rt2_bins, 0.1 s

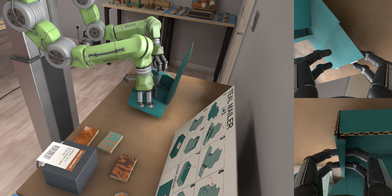R 518 -117 61, 21 1 -98, -8 100 -1, 4, tips 18 -11 130, 18 9 130, -18 10 130, -18 -11 130. L 448 246 28, 29 -25 -93, -70 61 -38, 53, tips 19 35 134, 18 -34 134, -18 -34 134, -18 34 134. Base. Camera 709 -793 593, -23 78 -58, 94 33 6

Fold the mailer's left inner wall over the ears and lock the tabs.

0 127 128 126 128 122 128 255 128 128 128 128 128 128 128 128 128 128 128 128 129 120 139 131 132 117 148 128 128 128 128 128 128 128 128 128 128 128 128 128 128 128
